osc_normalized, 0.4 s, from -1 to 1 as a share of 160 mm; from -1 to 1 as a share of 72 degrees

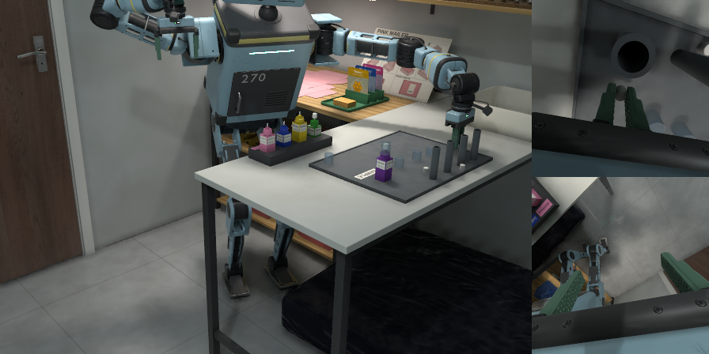R 268 -360 338, 0 0 -100, 0 -100 0, 110. L 616 508 48, 0 0 -100, 44 -90 0, 15. Base. Camera 2190 -705 736, -87 29 -40, 32 95 0

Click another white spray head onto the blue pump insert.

[0.000, 0.000, 0.000, 0.000, 0.000, 0.000, -1.00, -0.208, -0.554, 0.226, -0.002, 0.000, -0.007, 0.86, 0.000, 0.000, 0.000]
